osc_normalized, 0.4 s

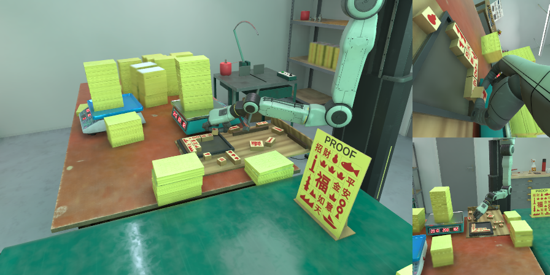R 393 -444 846, -17 -56 -81, 83 -52 18, 13, tips 22 34 129, 24 78 130, 8 54 76, -14 52 67. Base. Camera 1111 614 1439, -48 -76 -44, -83 55 -4

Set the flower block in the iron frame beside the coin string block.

[0.398, -0.053, -0.005, -0.013, -0.046, 0.427, 1.00, 0.000, 0.000, 0.000, 0.000, 0.000, 0.000, 0.000, 0.000, 0.000, 0.000, 0.000, 0.000, 0.000, 0.000, 0.000]
